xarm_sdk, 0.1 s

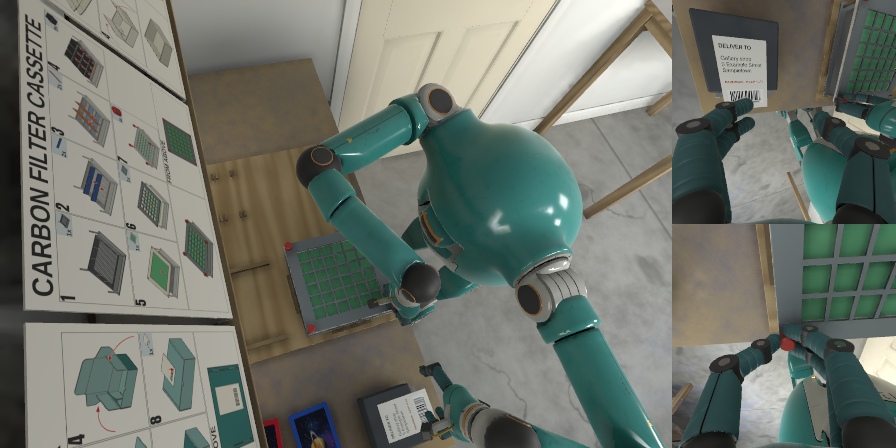R 317 117 84, -7 -2 -100, -14 -99 3, 4, tips 0 -11 145, 12 8 146, -12 13 146. L 370 305 186, 0 -33 -94, -14 -93 33, 67, tips 0 43 145, 12 -41 147, -12 -41 146. Base. Camera 630 204 1004, -27 -32 -91, -90 42 11
right.set_servo_cartesian([317.4, 116.9, 83.6, 178.0, 3.9, -8.1])
right.set_gripper_position(26)
right.move_thumb(0.0, -10.5, 144.6)
right.move_index(11.5, 7.8, 146.0)
right.move_middle(-11.5, 13.1, 145.6)
left.set_servo_cartesian([370.1, 305.5, 186.4, 160.8, -2.7, -7.4])
left.set_gripper_position(451)
left.move_thumb(0.0, 42.8, 145.4)
left.move_index(11.5, -41.3, 146.6)
left.move_middle(-11.5, -41.2, 146.4)
base.move(0.0, 0.0, 0.0)

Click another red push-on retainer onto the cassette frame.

right.set_servo_cartesian([317.4, 116.8, 74.6, 177.9, 4.0, -8.1])
right.set_gripper_position(0)
right.move_thumb(0.0, 13.5, 130.6)
right.move_index(11.5, -10.2, 137.0)
right.move_middle(-11.5, -9.9, 133.6)
left.set_servo_cartesian([370.5, 305.7, 186.0, 160.8, -2.6, -7.4])
left.set_gripper_position(449)
left.move_thumb(0.0, 42.5, 145.8)
left.move_index(11.5, -40.8, 146.8)
left.move_middle(-11.5, -40.8, 146.7)
base.move(-0.1, 0.0, 0.0)
